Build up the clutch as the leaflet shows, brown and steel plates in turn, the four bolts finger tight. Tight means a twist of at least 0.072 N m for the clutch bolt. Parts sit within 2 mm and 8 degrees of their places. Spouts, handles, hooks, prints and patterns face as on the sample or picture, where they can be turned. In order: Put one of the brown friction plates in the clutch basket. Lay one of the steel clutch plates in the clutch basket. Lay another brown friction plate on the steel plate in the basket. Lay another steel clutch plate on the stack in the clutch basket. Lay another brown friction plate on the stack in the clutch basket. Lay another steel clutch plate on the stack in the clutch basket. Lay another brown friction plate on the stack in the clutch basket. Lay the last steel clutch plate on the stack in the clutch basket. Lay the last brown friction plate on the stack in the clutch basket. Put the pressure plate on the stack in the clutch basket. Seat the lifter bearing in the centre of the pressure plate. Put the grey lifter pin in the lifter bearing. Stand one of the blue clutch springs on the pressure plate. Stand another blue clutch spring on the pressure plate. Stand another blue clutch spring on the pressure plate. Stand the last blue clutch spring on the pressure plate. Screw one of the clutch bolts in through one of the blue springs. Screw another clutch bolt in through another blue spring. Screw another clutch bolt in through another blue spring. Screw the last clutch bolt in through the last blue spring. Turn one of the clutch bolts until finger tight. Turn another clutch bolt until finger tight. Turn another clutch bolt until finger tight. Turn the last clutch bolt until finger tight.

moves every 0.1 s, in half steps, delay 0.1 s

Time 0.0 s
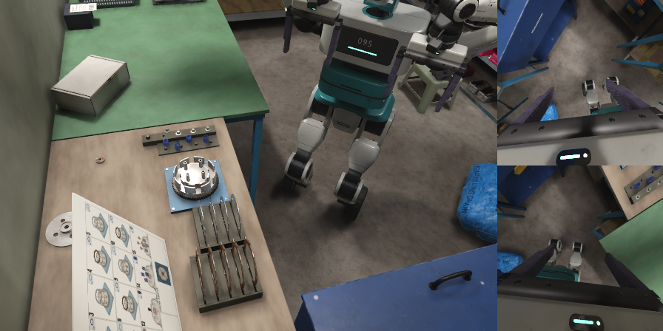C548 R553650499500600500412500547128e515596561 L622651450500600500412500547128e692599471

hold
B503500502
B512500509
B523500518
B534501527
B544502534
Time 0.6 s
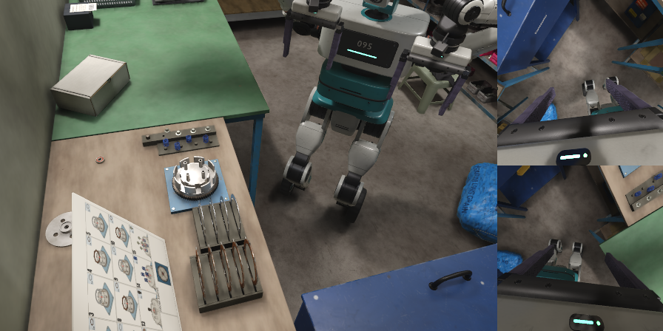C548 R553650490500600500410500544128e513596554 L623651444500600500410500544128e692599468

L502502498 B552502540
B558502544
B562502548
R502500498 B564503550
L502500500 B564503550
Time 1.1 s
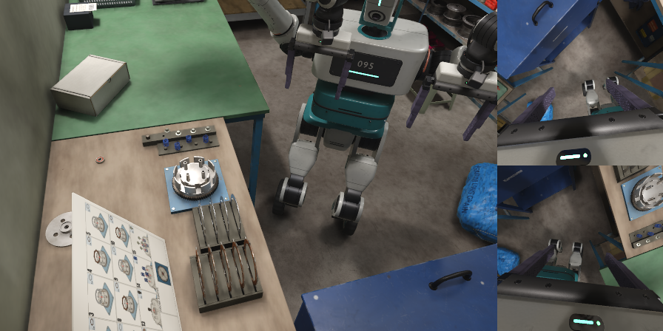C548 R553650450500600500404500528128e503596509 L630651417500600500404500528128e695599453

B561503547
B557503544
B551502540
B543501534
B534501526
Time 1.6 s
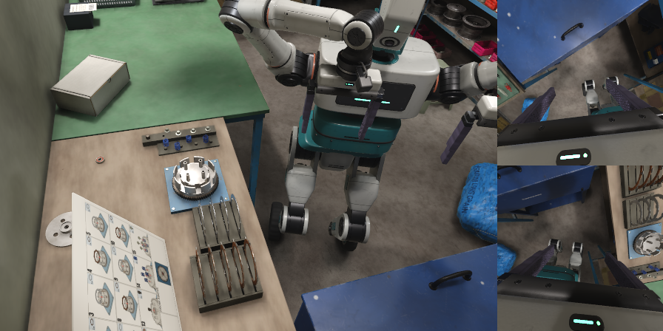C548 R561650410500600500401500511128e502596458 L642651390500600500401500511128e700599437

L498498502 B523501518
R499500504 L498498502 B512500510
B504500501
B502500491
R500498500 B505500482
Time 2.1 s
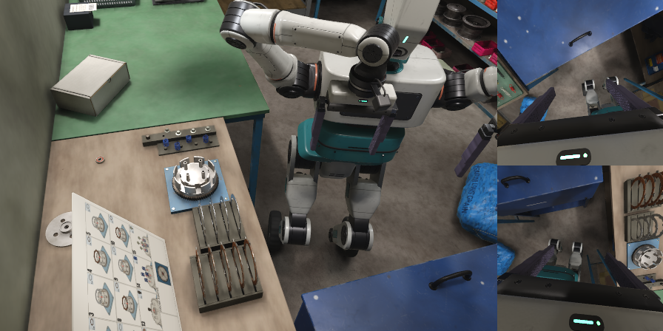C548 R563650400500600500400500507128e503596441 L646651383500600500400500507128e702599431

B510500474
L497502496 B514499465
B517499457
R496500501 B519499450
B521499443
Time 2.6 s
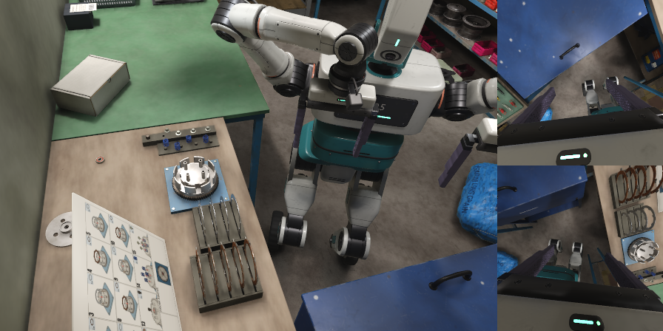C548 R552650399500600500402500520128e498596447 L631651372500600500402500520128e694599415

B524499437
B526499432
L498500498 B527498427
B528498424
B529498422
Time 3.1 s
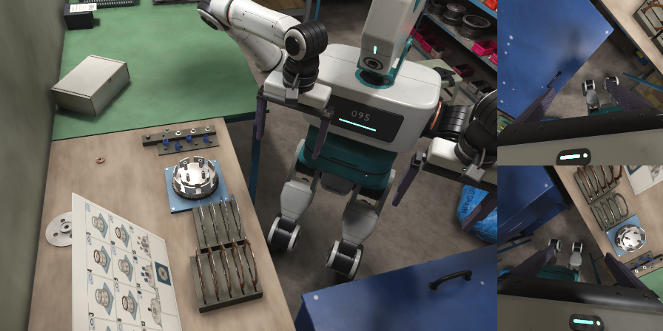C548 R528650401500600500410500545128e489597461 L598651354500600500410500545128e671599381

B529498421
B529497421
B529497421
B528498423
B527499426
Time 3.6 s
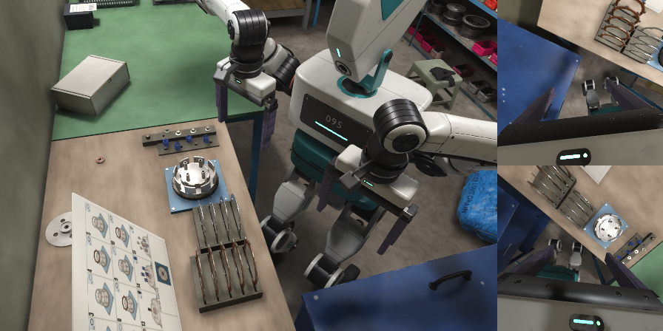C548 R503650412500600500428500570128e483597481 L554651346500600500428500570128e632599349

B526499431
B524498436
B522498441
B519499447
B517500454
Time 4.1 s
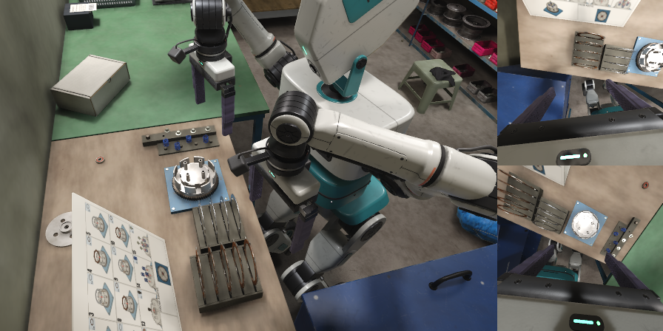C548 R485650426500600500448500585128e484597498 L518651349500600500448500585128e593599332

B514500463
L502500500 B511500471
B507499479
R502500500 B504500488
R502500498 L502500500
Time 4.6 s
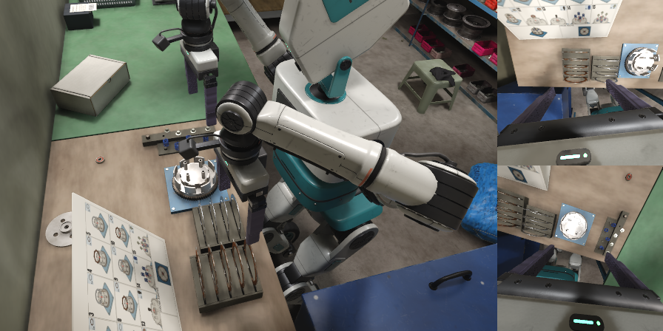C548 R478650434500600500459500591128e486597507 L502651354500600500459500591128e572599327

hold
L502500498
hold
hold
hold
R499502494499498504460 L502508500500482500460
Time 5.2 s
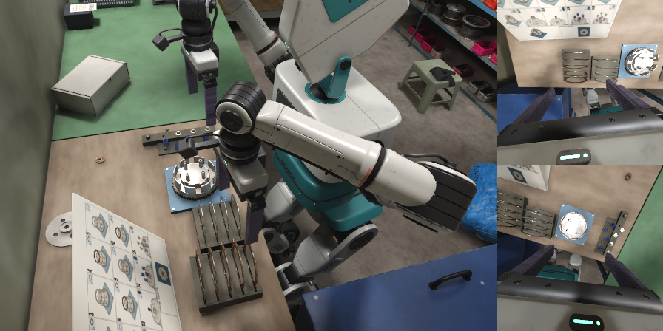C548 R478650433500600500459500591128e486596507 L503651353500600500459500591128e571599327

R495504485495494509460 L506518499500460500460
R488510466489488520460 L515540495500438500460e513514482
R483516448483482531500 L521560492500422500500e514532465
R479516439480480538460 L525572492502416500460e515542459
R477516437480480538460 L527574493502414500460e518540464
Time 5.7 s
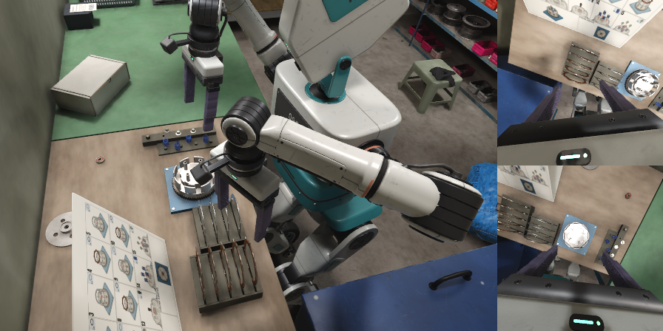C548 R476652426486599492451500587101e487595506 L505660352500600499423500564088e574602323

R477518437478478538466 L523570494500414500460e515536471
R477518437479478540500 L519560493500416500460e514528477
R477518435479478540500 L513540496500424500460e509524482
R479518435478478538500 L510524498500436500460e504514489
R477516439480478536500 L504510499500462500466
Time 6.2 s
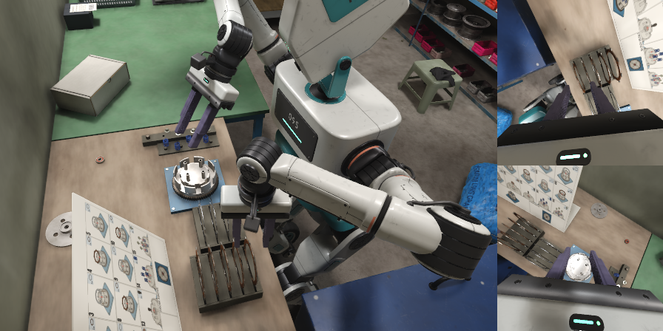C548 R469657408454583468435494576048e489593504 L511677351500600500400500491048e578611315

R480514445481480534500 L500502500500486500500
R487512458484484527500
R491508473489490518500
R496504487
R497502496498498502500
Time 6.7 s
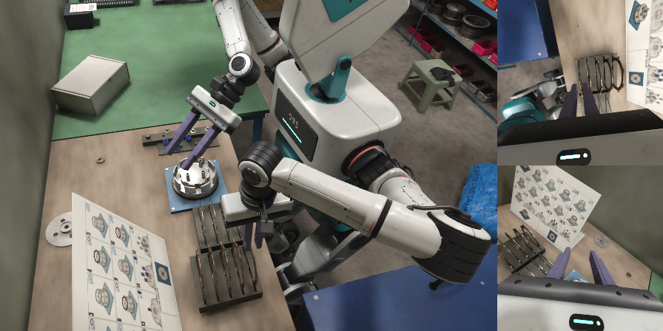C548 R465660395441562448426485566048e488593499 L512678351500600500404500473014e578612315

hold
hold
hold
hold
hold
L500504500
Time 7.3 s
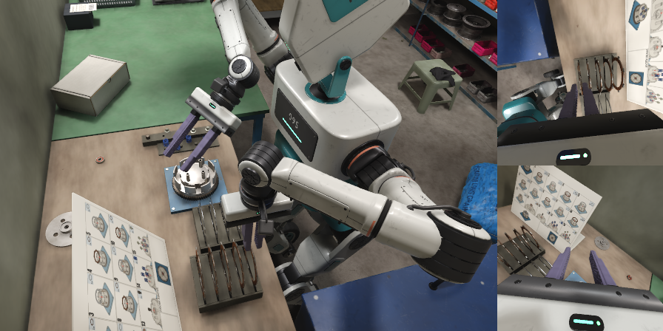C548 R465661395441561447426485565048e488593499 L512678351500600500404500473014e578612315

L500512498
L502526498500502500500
L502534498
L500532498500502500500
L500526498
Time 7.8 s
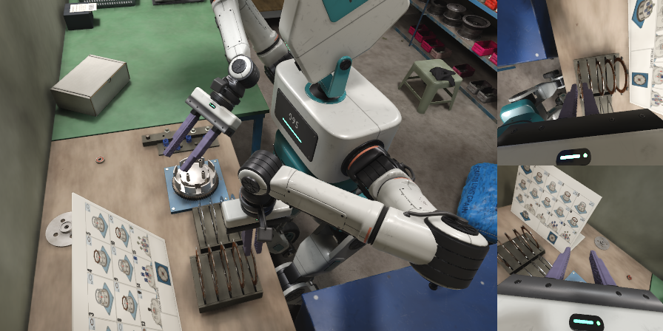C548 R465661395441561447426485565048e488593499 L512684350500600500403500474014e578613314

L500514500
L500504500
hold
L500500500500500500486
hold
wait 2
